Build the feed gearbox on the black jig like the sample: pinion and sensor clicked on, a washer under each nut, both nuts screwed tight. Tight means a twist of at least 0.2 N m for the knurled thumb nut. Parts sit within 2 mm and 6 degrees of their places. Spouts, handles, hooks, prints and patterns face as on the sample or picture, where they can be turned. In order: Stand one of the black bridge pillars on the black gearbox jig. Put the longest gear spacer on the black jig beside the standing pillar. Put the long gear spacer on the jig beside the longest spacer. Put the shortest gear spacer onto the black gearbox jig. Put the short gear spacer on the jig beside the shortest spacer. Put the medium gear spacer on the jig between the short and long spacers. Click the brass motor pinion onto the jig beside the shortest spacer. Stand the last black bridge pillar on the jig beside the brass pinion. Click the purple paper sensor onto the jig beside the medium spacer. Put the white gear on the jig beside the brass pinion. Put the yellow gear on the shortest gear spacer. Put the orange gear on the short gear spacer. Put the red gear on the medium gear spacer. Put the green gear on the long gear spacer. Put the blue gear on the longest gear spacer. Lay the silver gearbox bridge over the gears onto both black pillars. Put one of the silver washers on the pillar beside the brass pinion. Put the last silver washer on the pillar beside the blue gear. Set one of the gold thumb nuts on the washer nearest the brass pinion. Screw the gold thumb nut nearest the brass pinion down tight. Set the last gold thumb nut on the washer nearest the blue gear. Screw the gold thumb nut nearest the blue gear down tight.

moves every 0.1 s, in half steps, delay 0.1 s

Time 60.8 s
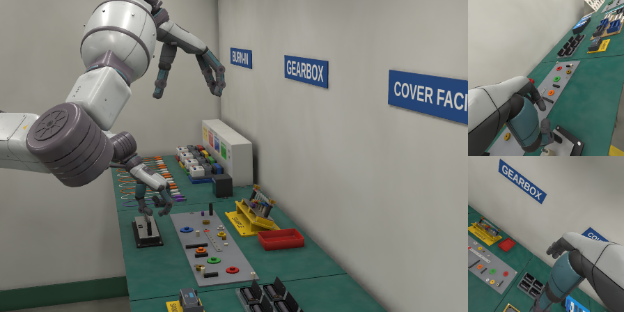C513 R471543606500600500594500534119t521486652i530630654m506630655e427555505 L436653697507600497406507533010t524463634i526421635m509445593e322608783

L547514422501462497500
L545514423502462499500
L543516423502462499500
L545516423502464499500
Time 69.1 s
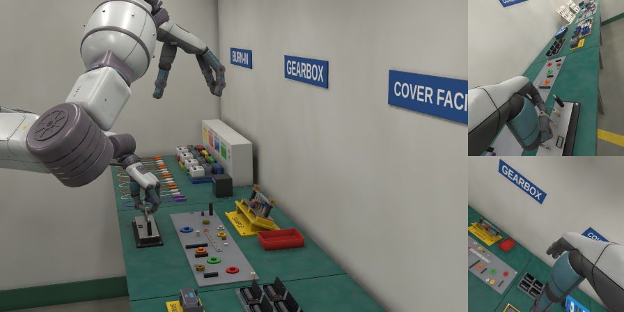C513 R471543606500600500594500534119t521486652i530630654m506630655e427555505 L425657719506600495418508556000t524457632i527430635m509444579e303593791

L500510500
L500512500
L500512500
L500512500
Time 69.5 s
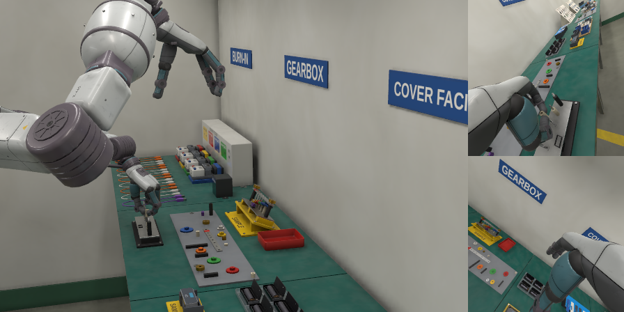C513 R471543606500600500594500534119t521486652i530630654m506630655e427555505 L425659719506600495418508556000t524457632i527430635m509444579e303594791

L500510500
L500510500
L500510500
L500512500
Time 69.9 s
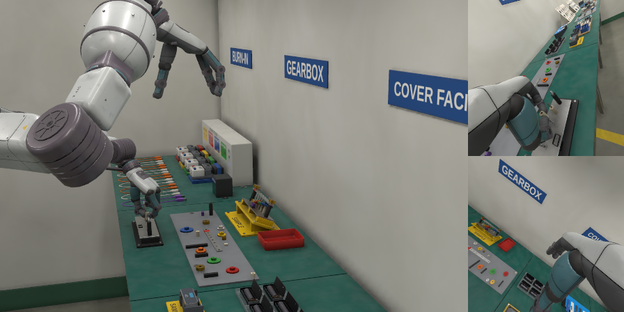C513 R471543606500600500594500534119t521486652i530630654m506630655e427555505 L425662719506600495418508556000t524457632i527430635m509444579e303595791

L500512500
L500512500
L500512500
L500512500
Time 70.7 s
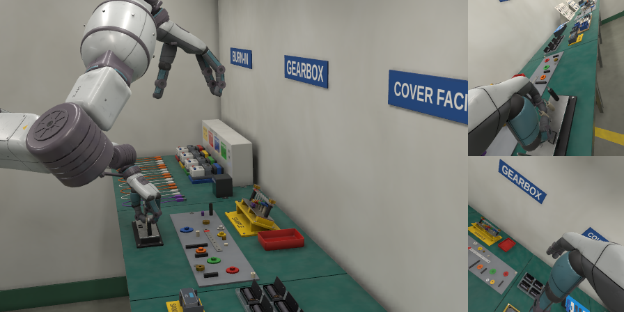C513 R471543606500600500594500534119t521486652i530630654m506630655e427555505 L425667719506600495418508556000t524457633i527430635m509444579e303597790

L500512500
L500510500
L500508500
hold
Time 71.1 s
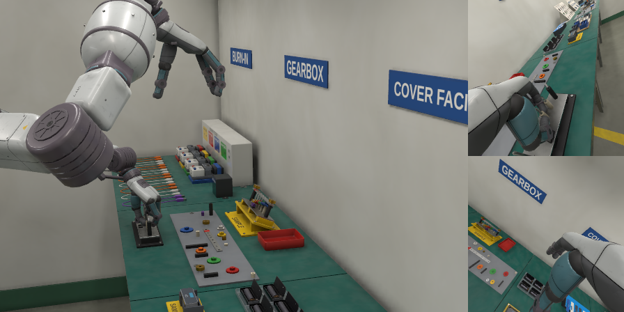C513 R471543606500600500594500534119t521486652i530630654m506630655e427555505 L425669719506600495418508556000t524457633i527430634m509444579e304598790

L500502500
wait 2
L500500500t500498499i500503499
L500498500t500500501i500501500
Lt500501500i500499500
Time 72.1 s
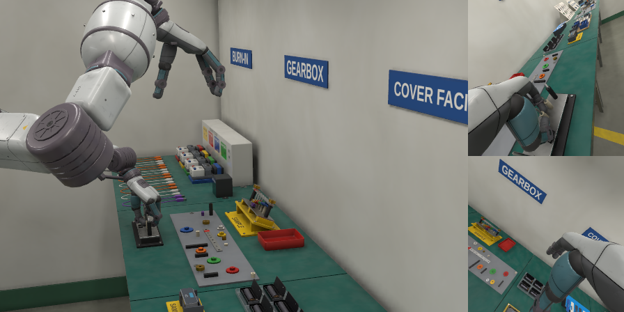C513 R471543606500600500594500534119t521486652i530630654m506630655e427555505 L425668719506600495418508556003t524459633i527428634m509444579e303597790

L500442500
L500436500t500502500i499496500m500501504
L503442497m500500507e507476506
L522458490500504500500m500500507
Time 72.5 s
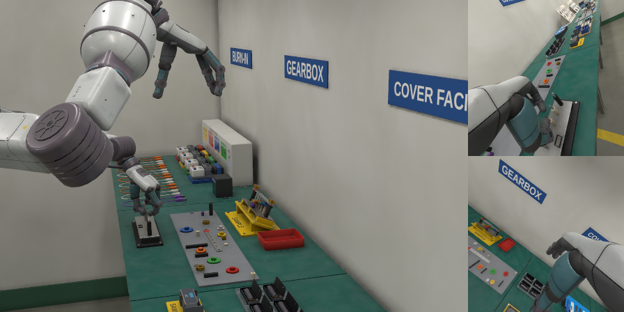C513 R471543606500600500594500534119t521486652i530630654m506630655e427555505 L425658719506600495418508556008t524462633i527424635m509445580e303594791

L545478483503508501500t500499500m499500507
L567500472501512504500i500499500m499501506
L585510465501514504500m500501505
L594518460503516503500m500500503
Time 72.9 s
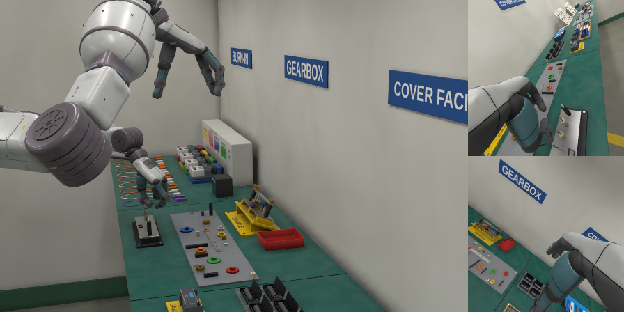C513 R471543606500600500594500534119t521486652i530630654m506630655e427555505 L434652715505600496421507561007t524462633i526423635m508445589e313595790

L595520457505518502500m500500502
L593522458503520503500e611522453
L594522460503520503500
L594524460504520500500
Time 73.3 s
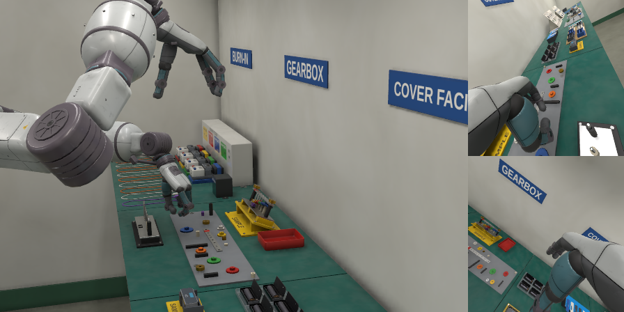C513 R471543606500600500594500534119t521486652i530630654m506630655e427555505 L454657707502600497429503571007t524461633i526422635m508446593e338602781

L595524457504520500500
L593522458504518500500
L589520459504516500500
L577516466504512500500
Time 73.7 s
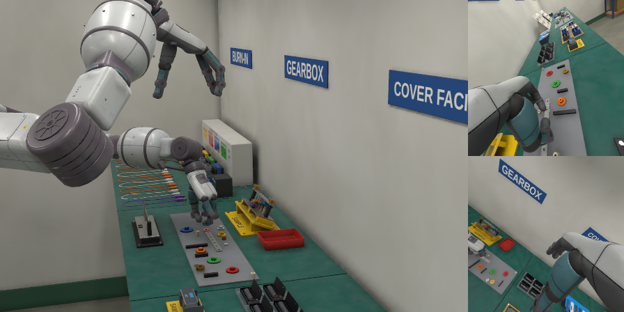C513 R471543606500600500594500534119t521486652i530630654m506630655e427555505 L475662698500600500441500581007t524461633i526422635m508446593e360606766

L565510473504510500500
L544506481502506499500e543490462
L527502487501504497500
L511500496
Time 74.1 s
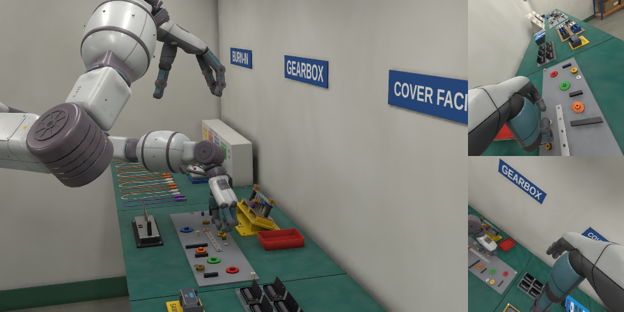C513 R471543606500600500594500534119t521486652i530630654m506630655e427555505 L489664692498600502447498585007t524461633i526422635m508446593e375605754

L502502499
hold
hold
L501512502t500501500i500499500
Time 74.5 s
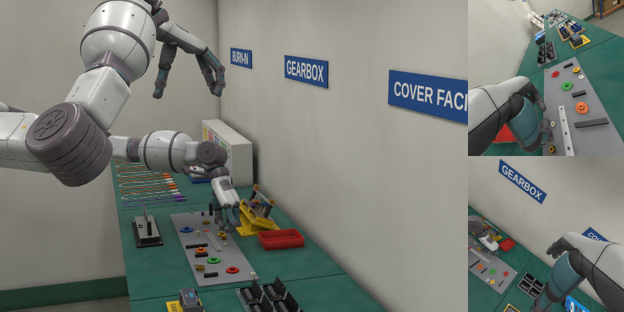C513 R471543606500600500594500534119t521486652i530630654m506630655e427555505 L490664692499600502448498585007t524461633i526422635m508446593e376605753

L501528504
L501542504501498502500
L501546502
L501538502
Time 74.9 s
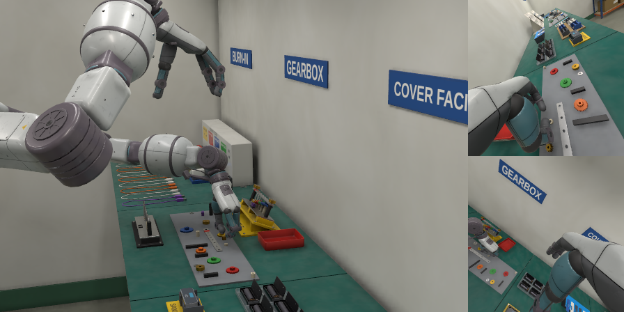C513 R471543606500600500594500534119t521486652i530630654m506630655e427555505 L491671692498600503447497585008t524462633i526421635m508446593e376608751

L501526502
L501512502
hold
L500500500
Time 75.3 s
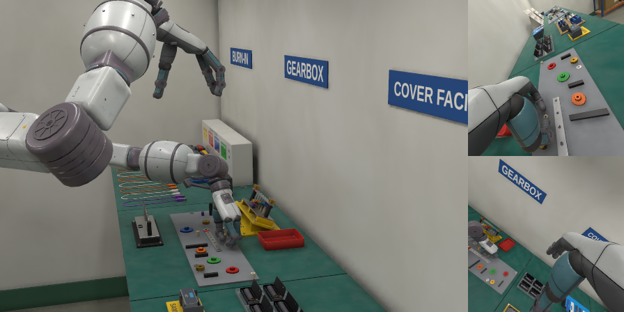C513 R471543606500600500594500534119t521486652i530630654m506630655e427555505 L491676693499600503447497585008t524462633i526421635m508446593e376610750

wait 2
L499502498
L501504497
L501506497
L499504498
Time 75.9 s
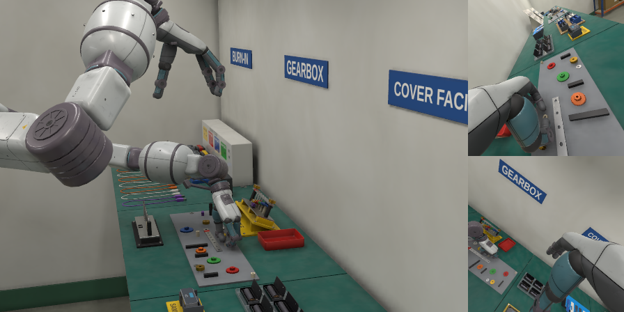C513 R471543606500600500594500534119t521486652i530630654m506630655e427555505 L491676692499600503447497585008t524462633i526421635m508446593e376610750

L500504500
L500504500
L500506500
L500506500
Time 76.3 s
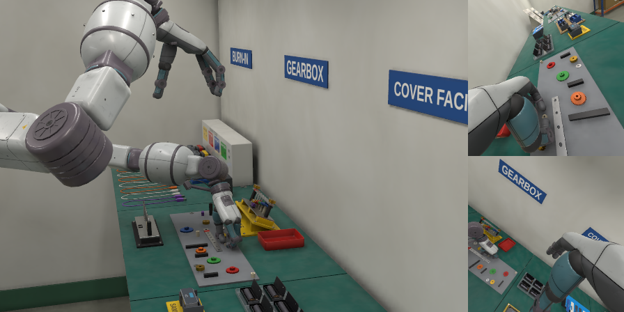C513 R471543606500600500594500534119t521486652i530630654m506630655e427555505 L491677692499600503447497585008t524462633i526421635m508446593e376611749

L500500500
Li499500501
Li499500501
hold
Li499499501
hold
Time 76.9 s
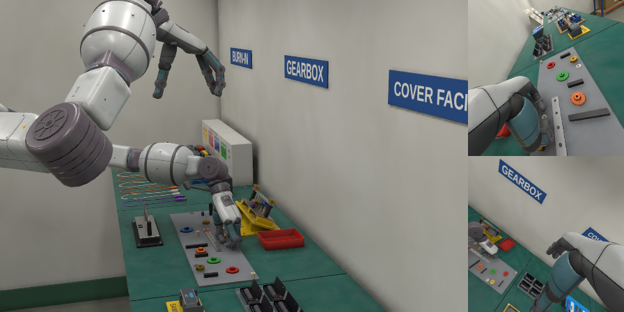C513 R471543606500600500594500534119t521486652i530630654m506630655e427555505 L491677692499600503447497585008t524462633i526422635m508446593e376611749

Lt500498500i500501501
L500500500t500495500i500505500
L500498500
Li500505500
Lt500498500i500505500
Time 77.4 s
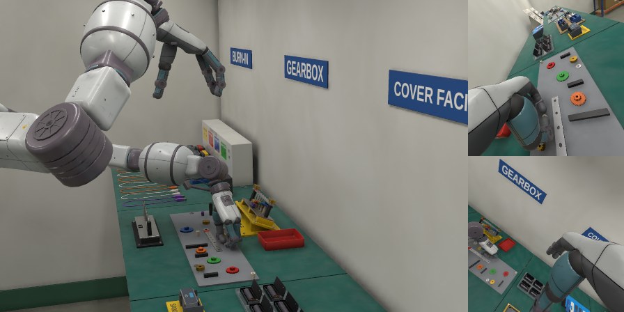C513 R471543606500600500594500534119t521486652i530630654m506630655e427555505 L491677692499600503447497585002t524458633i527426635m508446593e376611749

Lt500498500i500505500
Lt500497500i500505500
Lt501500500i500505500
Li500501499
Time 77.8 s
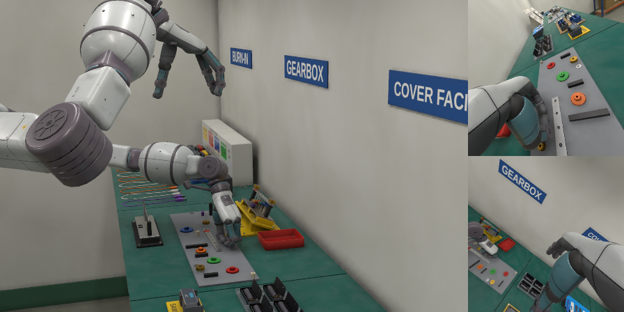C513 R471543606500600500594500534119t521486652i530630654m506630655e427555505 L491677692499600503447497585000t524457634i527430636m508446593e376611749

Lt501497498i501502497m500500497
Lm500501496
Lt500495498i501503499
Lt500496499m500500496
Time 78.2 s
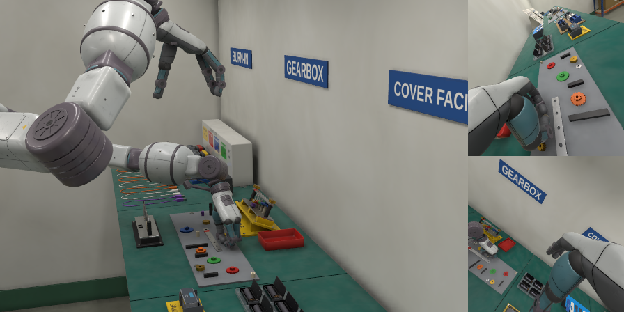C513 R471543606500600500594500534119t521486652i530630654m506630655e427555505 L491677692499600503447497585000t524457633i528431635m508446590e376611749

Lm500500496
Lm500500496
L501500502
L501492502m500499497
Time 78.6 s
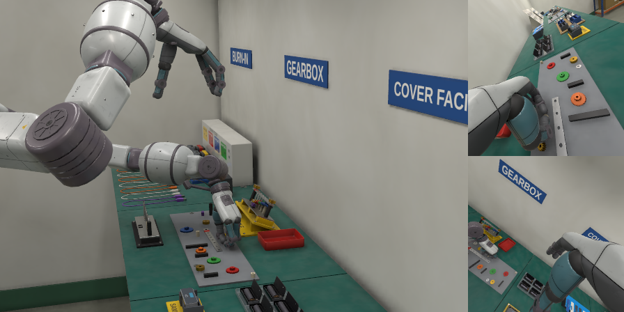C513 R471543606500600500594500534119t521486652i530630654m506630655e427555505 L491677692499600503447497585000t524457634i528431636m508446585e376611749

L496482501
L488472507500496500500
L474466516500492500500
L456464530497490499500
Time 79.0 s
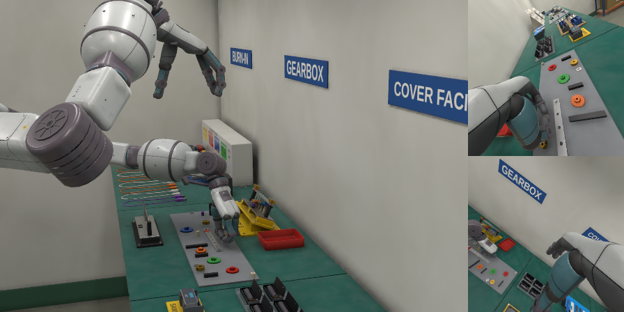C513 R471543606500600500594500534119t521486652i530630654m506630655e427555505 L489672693499600503446497584000t524456634i528431636m508445583e375609752

L439466543498488501500
L426470552500484500500e423484572
L416470556500480500500e412480577
L411474558498478501500e402482574
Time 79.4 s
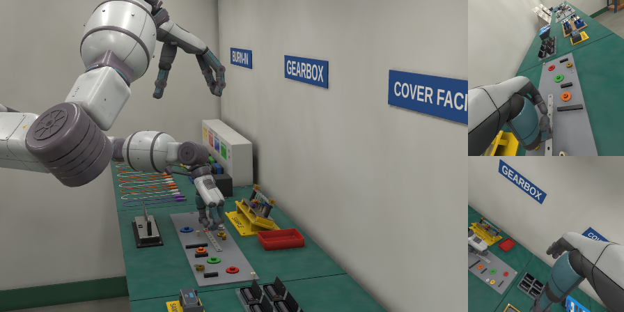C513 R471543606500600500594500534119t521486652i530630654m506630655e426555505 L475665702499600503437498578000t524456634i528431636m508445583e362607765

L409478559499476503500e399482567
L410478560499476503500e399476560
L410480562498476501500
L410484560500476500500
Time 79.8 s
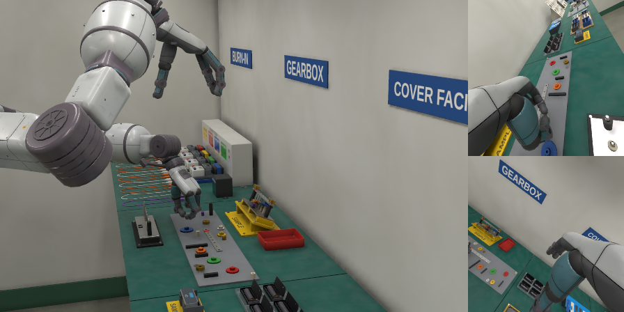C513 R471543606500600500594500534119t521486652i530630654m506630655e427555505 L455660715499600502424498565000t524456634i528431636m508445583e340602779

L410486560501478502500
L408486561499480503500
L411488560498480501500
L419492552500482500500
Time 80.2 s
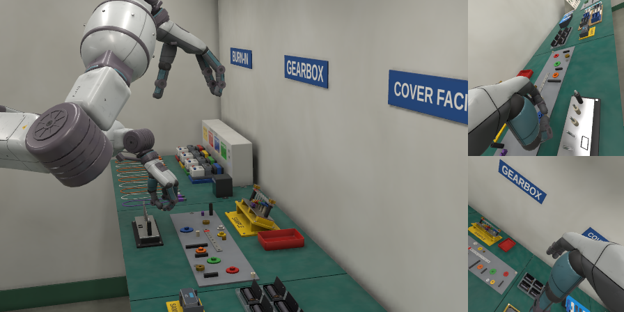C513 R471543606500600500594500534119t521486652i530630654m506630655e427555505 L435656728499600501414498552000t524456634i528431636m508445583e316596789

L432494545501486502500e422456519
L451498534499492503500
L469500520499496503500
L486504509501498502500
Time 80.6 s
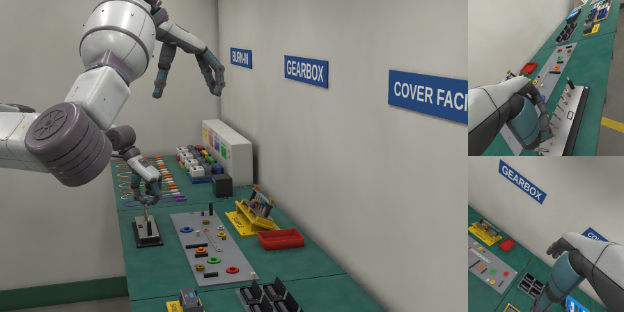C513 R471543606500600500594500534119t521486652i530630654m506630655e427555505 L422655736499600501410498544000t524456634i528431636m508445583e298587793

L497504503
hold
hold
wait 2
L502502499498500501500
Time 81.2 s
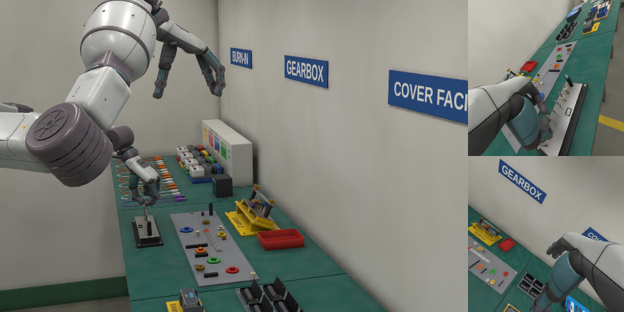C513 R471543606500600500594500534119t521486652i530630654m506630655e427555505 L421656737498600501410498543000t524456634i528431636m508445583e296586793

L502504499
L502506499
L500506500
L500504500
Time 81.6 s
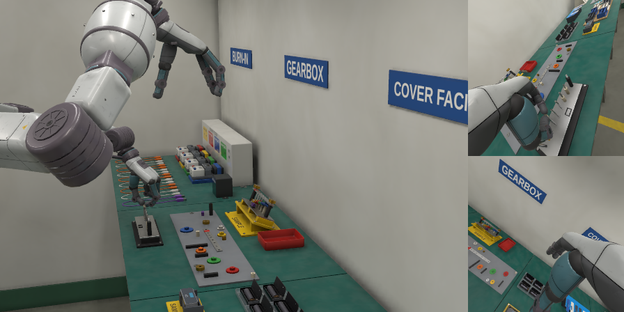C513 R471543606500600500594500534119t521486652i530630654m506630655e427555505 L421657737498600500410498543000t524456634i528431636m508445583e297587793

L500504500
L500504500
L500506500
L500508500
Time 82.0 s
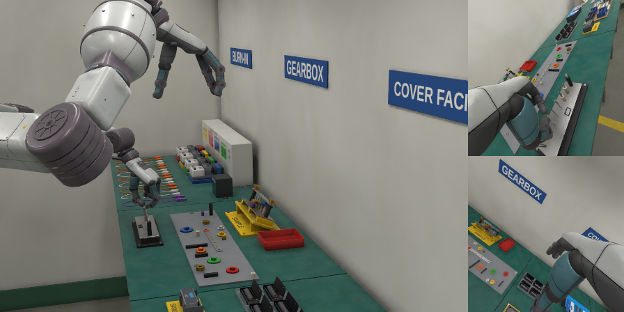C513 R471543606500600500594500534119t521486652i530630654m506630655e427555505 L421657737498600500410498543000t524456634i528431636m508445583e297587793

L500510500
L500510500
L500512500
L500512500
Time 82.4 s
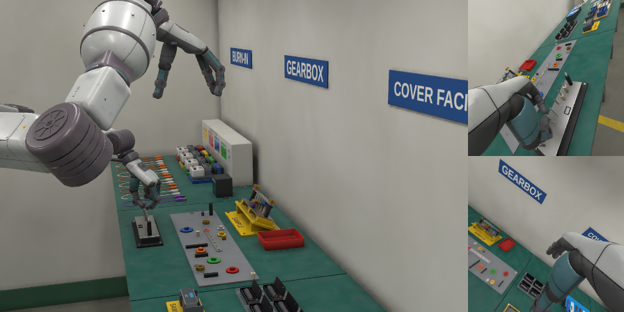C513 R471543606500600500594500534119t521486652i530630654m506630655e427555505 L421659737498600500410498543000t524457634i528431636m508445583e297588793

L500512500
L500512500
L500512500
L500510500
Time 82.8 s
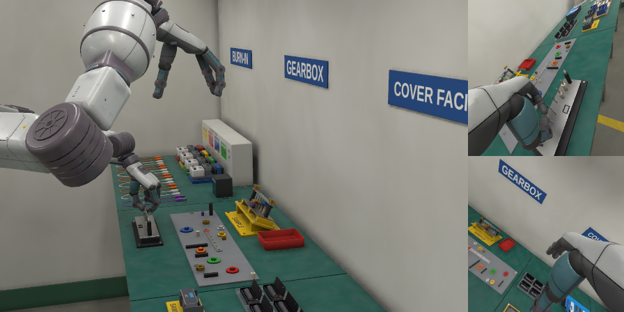C513 R471543606500600500594500534119t521486652i530630654m506630655e427555505 L421662737498600500410498543000t524457634i528431636m508445583e297589793

L500510500t502496498i500503499
L500512500
L500512500
L502512499
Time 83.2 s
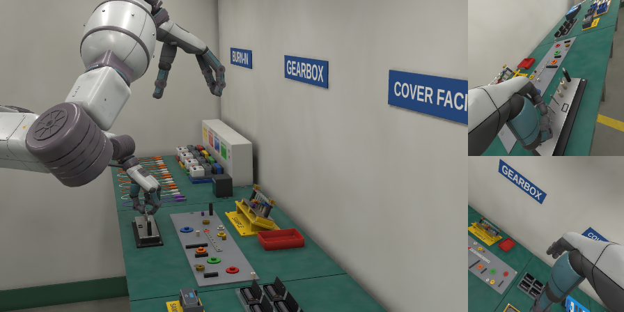C513 R471543606500600500594500534119t521486652i530630654m506630655e427555505 L421664737498600500410498543000t525457634i527431636m508445583e297590793

L501512497
L499512498
L500512500
L500512500
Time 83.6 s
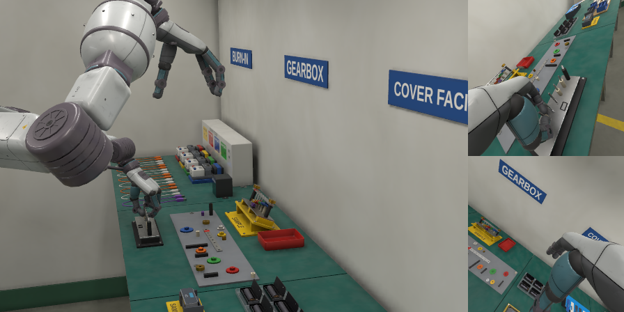C513 R471543606500600500594500534119t521486652i530630654m506630655e427555505 L421667737498600500410498543000t525457634i527431636m508445583e297591792

L500510500
L502510499
L502510499
L500508500
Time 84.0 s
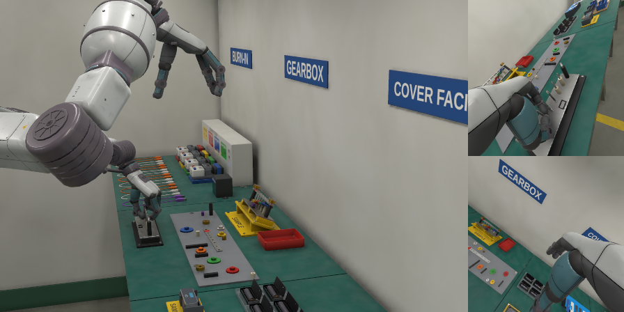C513 R471543606500600500594500534119t521486652i530630654m506630655e427555505 L421669737498600500410498543000t525457634i527431636m508445583e298592792

hold
L499504498
hold
L500500500
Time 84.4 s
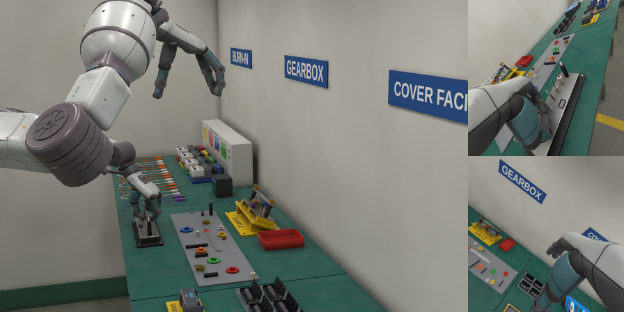C513 R471543606500600500594500534119t521486652i530630654m506630655e427555505 L421670737498600500410498543000t525457634i527431636m508445583e298592792

hold
hold
hold
hold
